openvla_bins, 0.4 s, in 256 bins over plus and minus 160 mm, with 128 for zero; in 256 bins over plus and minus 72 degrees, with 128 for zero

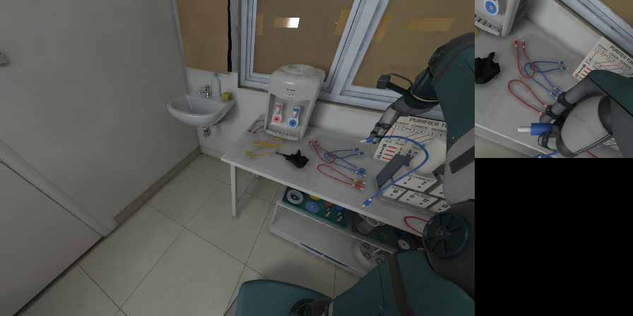R 423 -63 485, -18 79 59, 64 -36 68, 7, tips 12 33 124, 23 55 126, 4 55 125. Base. Camera 1397, 0 -75 -66

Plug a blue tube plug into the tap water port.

128 128 128 128 128 128 0 128 128 128 128 128 128 128 128 128 128 128 128
